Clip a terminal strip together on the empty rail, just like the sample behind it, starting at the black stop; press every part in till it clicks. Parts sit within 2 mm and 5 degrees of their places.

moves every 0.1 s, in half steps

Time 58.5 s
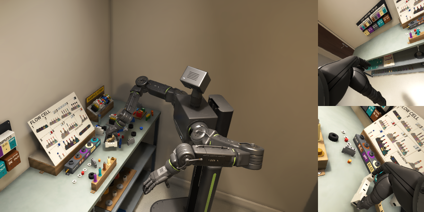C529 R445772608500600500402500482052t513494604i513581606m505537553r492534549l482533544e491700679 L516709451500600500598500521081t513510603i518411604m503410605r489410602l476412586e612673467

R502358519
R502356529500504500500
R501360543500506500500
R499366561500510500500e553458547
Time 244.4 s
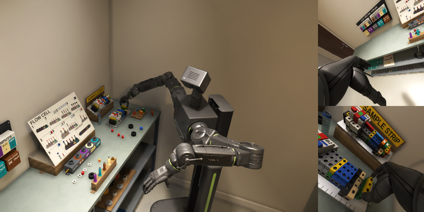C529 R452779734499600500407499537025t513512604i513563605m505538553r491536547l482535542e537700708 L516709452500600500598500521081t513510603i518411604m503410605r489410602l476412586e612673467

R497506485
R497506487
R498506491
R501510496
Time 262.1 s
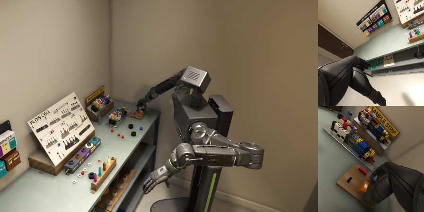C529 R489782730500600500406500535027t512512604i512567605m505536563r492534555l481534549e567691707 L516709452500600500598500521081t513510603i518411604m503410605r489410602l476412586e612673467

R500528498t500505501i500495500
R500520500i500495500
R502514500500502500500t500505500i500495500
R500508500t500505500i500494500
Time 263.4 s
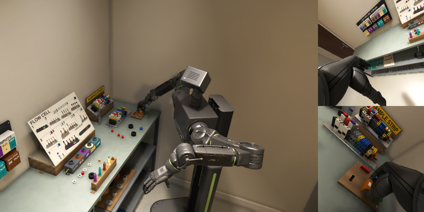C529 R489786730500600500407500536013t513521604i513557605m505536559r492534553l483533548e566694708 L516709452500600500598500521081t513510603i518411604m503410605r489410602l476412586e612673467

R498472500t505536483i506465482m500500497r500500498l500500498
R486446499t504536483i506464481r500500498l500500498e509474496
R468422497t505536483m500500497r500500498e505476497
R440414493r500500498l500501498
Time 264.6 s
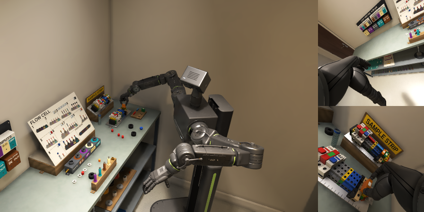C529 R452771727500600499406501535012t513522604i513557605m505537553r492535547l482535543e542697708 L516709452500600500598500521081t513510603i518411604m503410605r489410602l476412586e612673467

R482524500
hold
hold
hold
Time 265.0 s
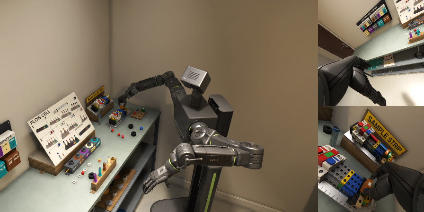C529 R449774727500600499406500535012t513522604i512557605m505537553r491536547l482535543e538699708 L516709452500600500598500521081t513510603i518411604m503410605r489410602l476412586e612673467

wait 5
R502498498
hold
hold
hold
R504500499500496502500
R507502497501494504500
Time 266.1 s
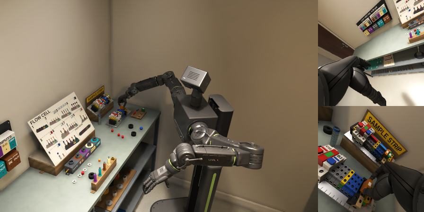C529 R450774726499600499406499534012t513522604i512557605m505537553r491536547l482535543e539699708 L516709452500600500598500521081t513510603i518411604m503410605r489410602l476412586e612673467

R507506497
R505512497
R502514498500498502500
R500514498
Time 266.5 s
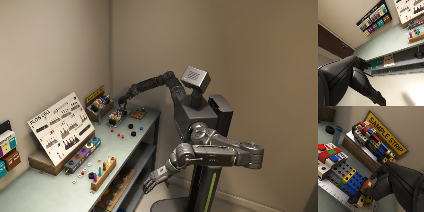C529 R450776726498600500405498533012t513522604i512557605m505537553r491536547l482535543e539699708 L516709452500600500598500521081t513510603i518411604m503410605r489410602l476412586e612673467

R500512498
R500508498
R502508498
R502506498
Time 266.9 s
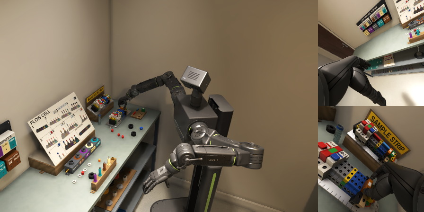C529 R450778726497600499405498532012t513522604i512557605m505537553r491536547l482535543e538699708 L516709452500600500598500521081t513510603i518411604m503410605r489410602l476412586e612673467

Rt503536483
hold
R502502500
hold
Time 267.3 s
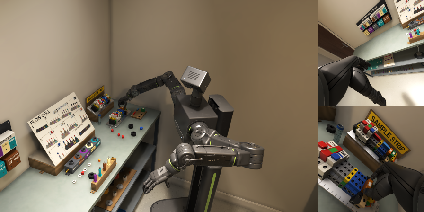C529 R450778726497600499405498532012t512522604i512557605m505537553r491536547l482535543e538699708 L516709452500600500598500521081t513510603i518411604m503410605r489410602l476412586e612673467

hold
R502512500500502500500
R502524502
R503532503
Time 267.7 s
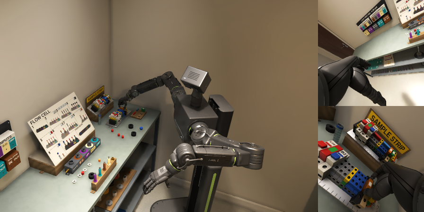C529 R450779726497600499406497533012t512523604i512557605m505537553r491536547l482535543e537699708 L517709451500600500598500521081t513510603i518411604m503410605r489410602l476412586e612673467

R503536505
R503540505
R501540504
R503536507
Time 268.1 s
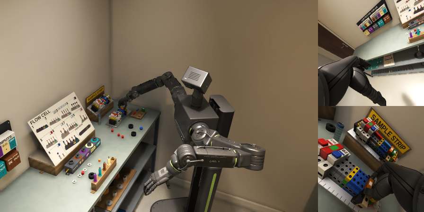C529 R450780725496600500406496533011t512524604i512558605m505537553r491536547l482535543e536700707 L517709450500600501598500521081t513510603i518411604m503410605r489410602l476412586e612673467

Rt505535483i507463481
hold
hold
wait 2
R499518504
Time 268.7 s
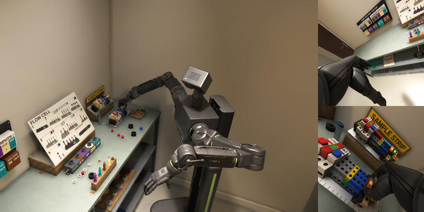C529 R450780726496600500406496533011t513524603i513559605m505537553r491536547l482535543e536700707 L517709451500600500598500521081t513510603i518411604m503410605r489410602l476412586e612672467

R500506502499498496500t503527489i504470488
R498500502t501509498i501489498
R498498502t500499500i499500500
Ri499502500
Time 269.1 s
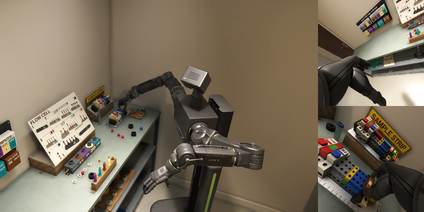C529 R450780726497600499405498533014t513522604i513559605m505537553r491536547l482535543e537700707 L516709452500600500598500521081t513510603i518411604m503410605r489410602l476412586e612673467

Rt500500499i500502500
Rt499500500i500503500
Rt499495500i500505500m500500501r500499501l500500501
Rt500493500m500499505l501498502
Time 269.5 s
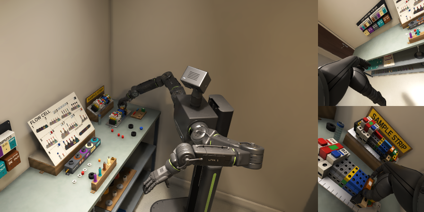C529 R450780726498600499405498532019t513518604i513564605m505537553r491535547l482535543e537700707 L516709452500600500598500521081t513510603i518411604m503410605r489410602l476412586e612673467

Rt500493500i500502500m500499506r500500504l500499504
R502498498t500497500m500499506r500499504l500499503
R504496499i500499500m500500505r500499506l500501504
R508482502l501499504
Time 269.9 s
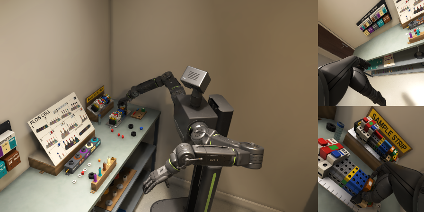C529 R450780726498600499405498532024t513514604i513564605m505536561r491534553l482534547e537700707 L516709452500600500598500521081t513510603i518411604m503410605r489410602l476412586e612673467

R517466506t500498500i500502500r500500504
R544458514
R574458525500502498500e578474509
R605466533
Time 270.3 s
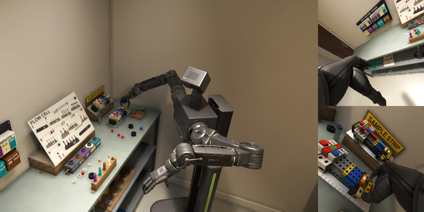C529 R457774729498600499406498533027t512512604i513566605m505536562r491534555l482532550e543697708 L516709452500600500598500521081t513510603i518411604m503410605r489410602l476412586e612673467

R626476540500502498500i500501500
R636488542500502498500
R638496543501502496500
R630504541
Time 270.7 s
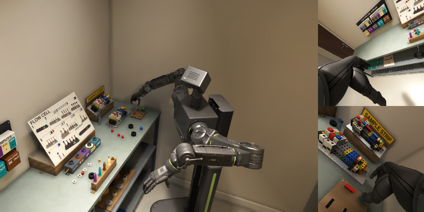C529 R478772735499600500406499534027t512512604i513567605m505536562r491534555l482532550e560691708 L516709452500600500598500521081t513510603i518411604m503410605r489410602l476412586e612673467

R617512538
R590522528
R561528520
R532524511
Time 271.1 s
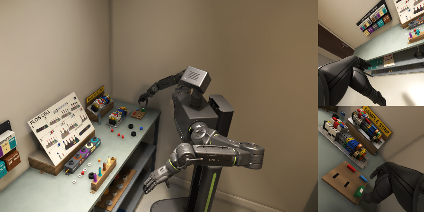C529 R492775740500600500406500534027t512512604i513567605m505536562r491534555l482532550e570691707 L517708452500600500598500521081t513510603i518411604m503410605r489410602l476412586e612673467

R513514505500502498500
hold
hold
hold
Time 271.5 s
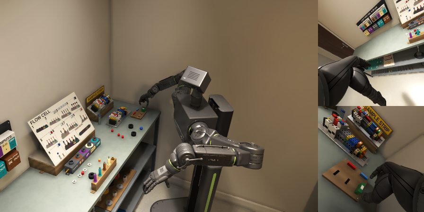C529 R493776740500600500406500535027t512512604i513567605m505536562r491534555l482532550e570691707 L516709452500600500598500521081t513510603i518411604m503410605r489410602l476412586e612673467

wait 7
R498500500
hold
hold
hold
hold
R500506498
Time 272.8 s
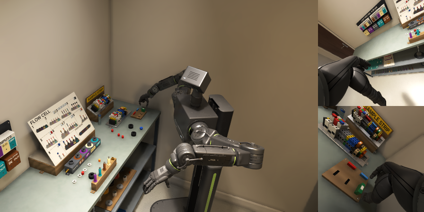C529 R493776740500600500406500535027t512512604i513567605m505536562r491534555l482532550e570691707 L516709452500600500598500521081t513510603i518411604m503410605r489410602l476412586e612673467

R500514498
R500526498
R500532500500502502500
R500536500
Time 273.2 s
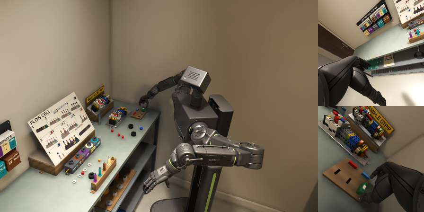C529 R493780740500600500406500535027t512512604i513567605m505536562r491534555l482532550e568692707 L516709452500600500598500521081t513510603i518411604m503410605r489410602l476412586e612673467

R500534500t500503500i500497500
R500528500t500505500i500495500
R500520498
R500514500t500504500i500496500
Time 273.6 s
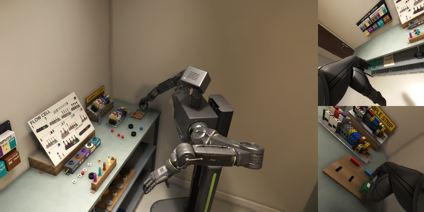C529 R493785740499600500407500536021t513516604i513563605m505536562r491534555l482532550e566694708 L516709452500600500598500521081t513510603i518411604m503410605r489410602l476412586e612673467

Rt500503500i500496500
R500504500t500503500i500496500
Rt500503500i500496500
Rt500503500i500496500
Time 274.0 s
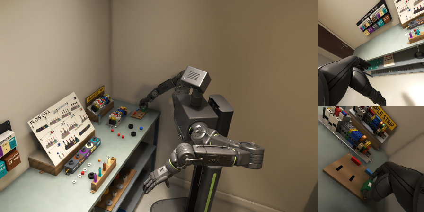C529 R493786740500600500407500536016t513519604i513558605m505536562r491534555l482532550e566694708 L516709452500600500598500521081t513510603i518411604m503410605r489410602l476412586e612673467

Rt500503500i500496500
Rt500504500i500495499
Rt501511498i502488497m500500498r500500497l500500498
Rt501517495i502483494m500500497l501500498
Ri502484495
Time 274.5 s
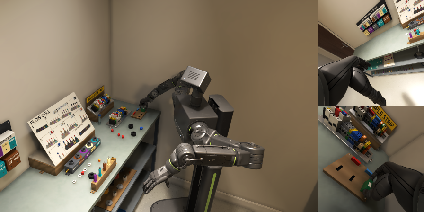C529 R493786740500600500407500536014t513520604i513556605m506536560r491534553l482532548e566694708 L516709452500600500598500521081t513510603i518411604m503410605r489410602l476412586e612673467

R500490500t503526491i504476490m500500497r500500498l501500498
R497470497t504534485i506468484m500500497r500500498
R483448494t504535484i505467483r500500498l500500498e509484498
R459430489t505536484i504466482m500500497r500500498l500500498
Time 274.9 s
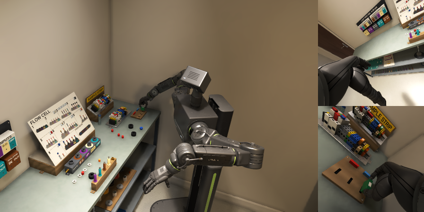C529 R491781740500600500406500535012t512522604i514556605m506536557r492534551l482533546e566693708 L516709452500600500598500521081t513510603i518411604m503410605r489410602l476412586e612673467

R428424482r500500498
R399432474500498500500t506535483m500500498r500500498l500501498
R376448467
R363468464t506536483m500501498r500501498
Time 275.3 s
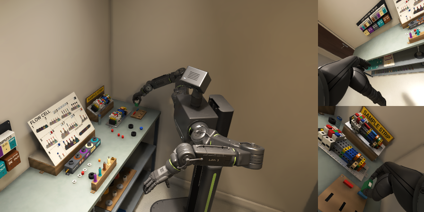C529 R478771737500600500406500535012t512522604i513556605m506536554r492534549l482533544e561690708 L517709452500600500598500521081t513510603i518411604m503410605r489410602l476412586e612673467

R362484465
R370500467500500502500
R390512471
R419522478
